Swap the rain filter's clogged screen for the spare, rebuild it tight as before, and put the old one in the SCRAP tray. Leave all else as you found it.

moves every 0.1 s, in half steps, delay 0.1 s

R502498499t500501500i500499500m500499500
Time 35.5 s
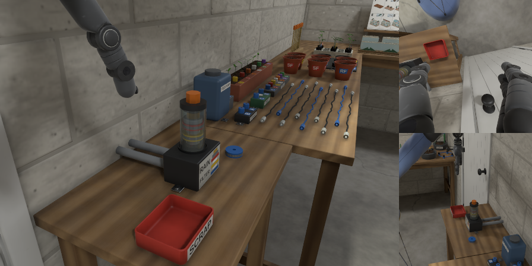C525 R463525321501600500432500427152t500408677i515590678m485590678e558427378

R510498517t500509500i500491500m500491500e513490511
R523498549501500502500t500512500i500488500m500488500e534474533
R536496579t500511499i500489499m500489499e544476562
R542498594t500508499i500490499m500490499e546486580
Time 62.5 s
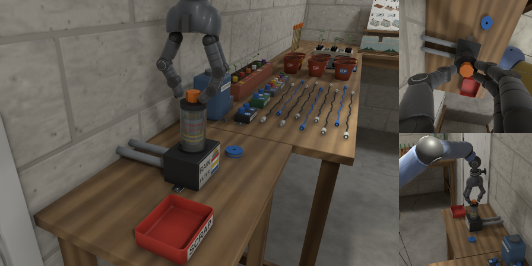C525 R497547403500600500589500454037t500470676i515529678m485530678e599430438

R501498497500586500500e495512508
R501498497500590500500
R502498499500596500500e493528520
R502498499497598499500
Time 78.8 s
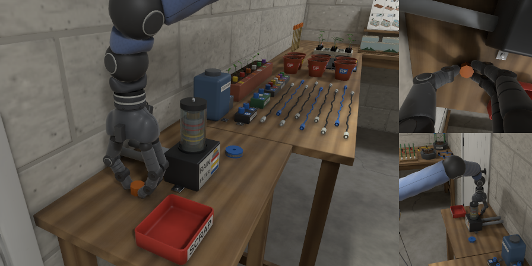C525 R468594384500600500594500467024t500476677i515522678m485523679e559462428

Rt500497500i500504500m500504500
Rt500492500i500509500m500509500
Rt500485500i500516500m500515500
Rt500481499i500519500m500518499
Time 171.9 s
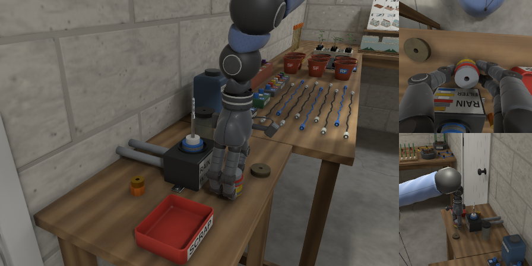C525 R519592387501600500454500411037t500470676i515531678m485528678e591459454

R496402498e534442487
R492388502e540438485
R488384507500500500500e539440484
R481386511e535444481
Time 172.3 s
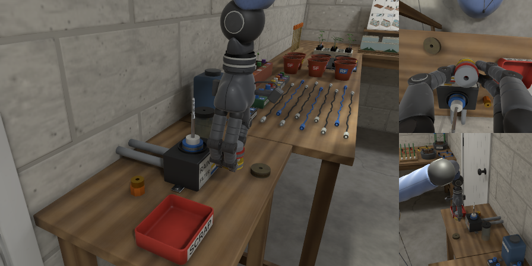C525 R518570387500600500454500411037t500470676i515530678m485528678e599445451

R473392516e525448476
R462398525e516454472
R444416538e505448457
R431438548e493448449
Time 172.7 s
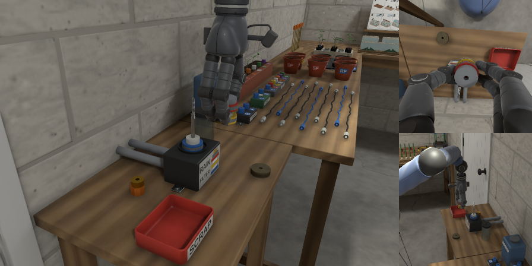C525 R511548393500600500454500411037t500470676i515530678m485528678e604433444

R434468549e479474461
R445496540e472502484
R469512523
R490512506
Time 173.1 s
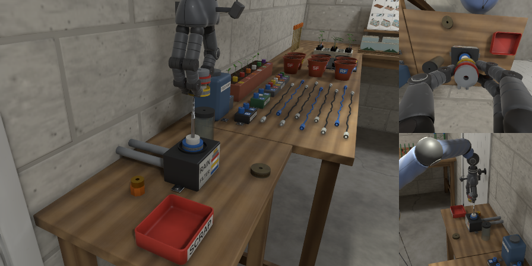C525 R498543403501600499454500411037t500470676i515530678m485528678e599430438

hold
hold
hold
hold
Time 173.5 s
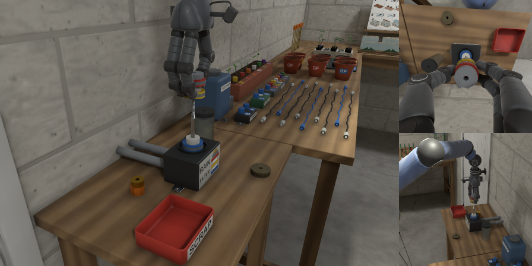C525 R497544403500600500454500411037t500470676i515530678m485528678e599431439

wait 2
R501498497
R501500497
R499504498
R499508498
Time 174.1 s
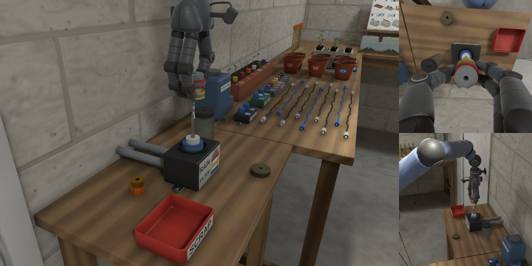C525 R497545403500600500454500411037t500470676i515530678m485528678e599431439

R499508498
R501508497
R500508496
hold
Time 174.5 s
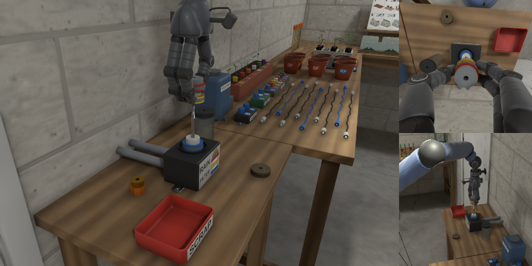C525 R497548403500600500454500411037t500470676i515530678m485528678e598432440

hold
R501502497
R501520497
R501540497
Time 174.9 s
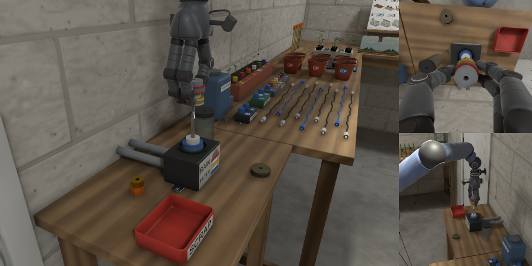C525 R497549403500600500454500411037t500470676i515530678m485528678e597434440

R499552498e485528514
R499552498e484526512
R501550497
R501550497
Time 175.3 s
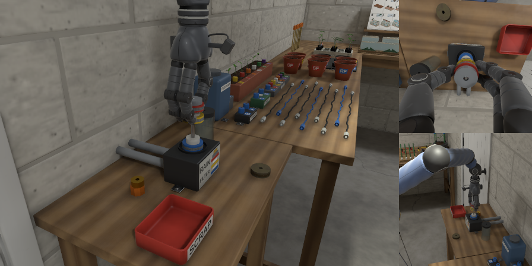C525 R497561403501600500454500411037t500470676i515530678m485528678e594439443

R501546497
R501536497
R501518497
R501504497501500502500
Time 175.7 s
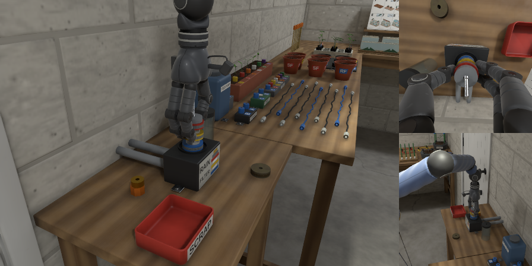C525 R497569403501600500454500411037t500470676i515530678m485528678e592444445

R501500497
hold
R499498498
hold
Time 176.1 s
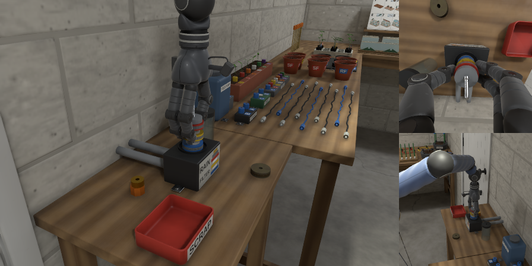C525 R497569403500600500454500411037t500470676i515530678m485528678e592444445

hold
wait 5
Rt500512496
Rt500506499i500495499m500495499
Rt500499500i500501500m500501500
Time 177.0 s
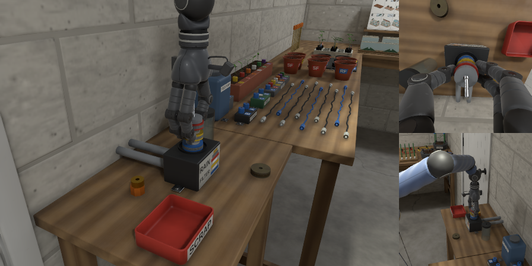C525 R497569403500600500454500411037t500469676i515530678m485528678e592444445

Rt500498500i500502500m500502500
Rt500497500i500503500m500503500
Rt500497500i500504500m500504500
Rt500495500i500505500m500507500
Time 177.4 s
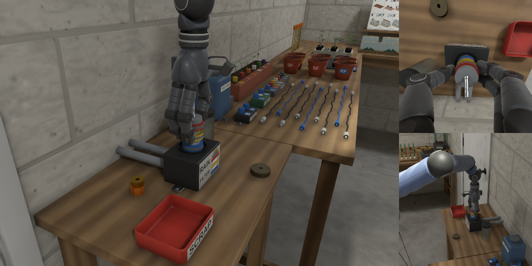C525 R497569403500600500454500411045t500466677i515534678m485532678e592444445

Ri500503500m500505500
hold
hold
hold
R501482497500490500500
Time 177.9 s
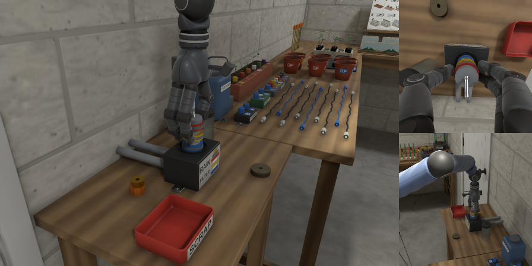C525 R497569403500600500454500411051t500462677i515536678m485536678e592444445

R501460497500474500500
R500436496500460500500
R500418496500452500500e523448472
R501414497500450500500e525444468
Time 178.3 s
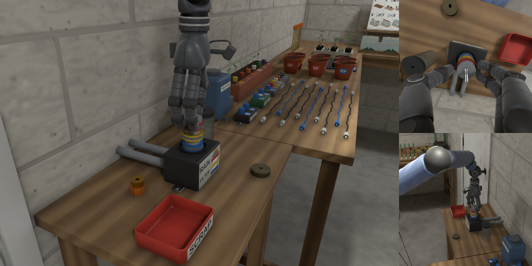C525 R497557403500600500479499402051t500462677i515536678m485536678e596436442

R501416497499450498500e524450470
R486450488499448498500e497470467
R460498472499444498500e461492463
R442544462499438498500e433512461
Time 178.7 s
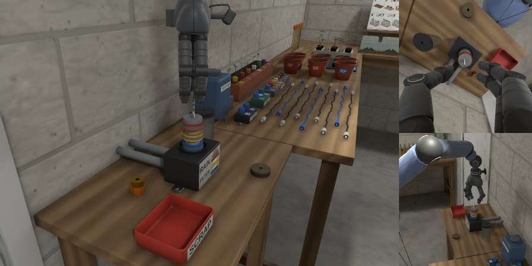C525 R494547401501600498519498402051t500462677i515536678m485536678e595428434

R437568461500436500500e423526465
R441580460500434500500e423534465
R445584463500434500500e422536463
R443582464500434500500e422538458
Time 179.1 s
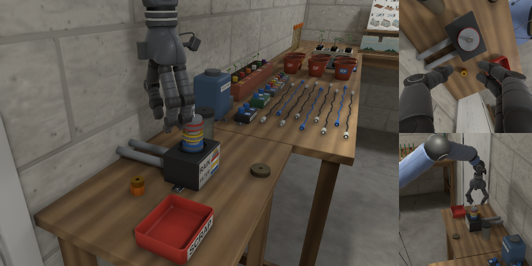C525 R481563393503600498564496423051t500462677i515536678m485536678e579434424

R441584460500432500500e420540452
R447578462501438502500e429540452
R455568468499446503500e439536457
R469544479499464503500e460526473
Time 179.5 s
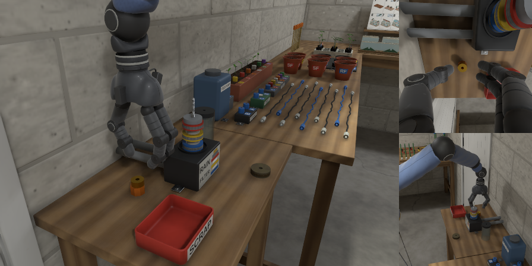C525 R469580386504600499591495460051t500462677i515536678m485536678e563441413

R488518491501484502500e480516491
Re494508501
hold
R501498497t500501500m500499500
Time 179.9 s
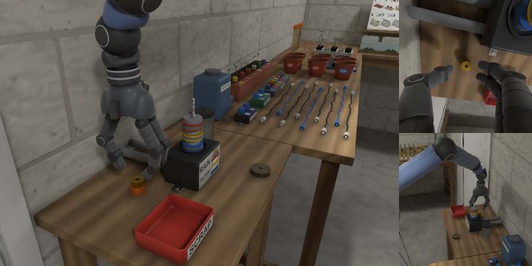C525 R468583385504600499594496467051t500462677i515536678m485536678e561442412

R500510496t500505500i500495500m500495500
R499528494498502501500
R500536496t500505500m500495500
R501532497t500505500i500496500m500496500
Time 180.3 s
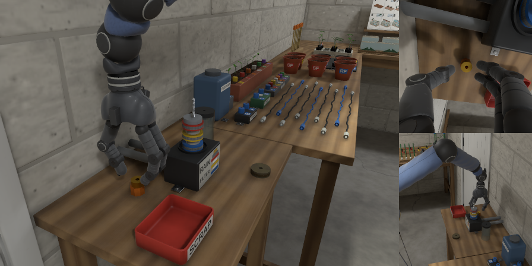C525 R467589384504600498594496466041t500468677i515532678m485531678e560446414

R501520497t500502500i500499500m500499500
Rt500506498i500495499m500495499
Rt500502500i500499500m500499500
Rt500506498i500496499m500495499
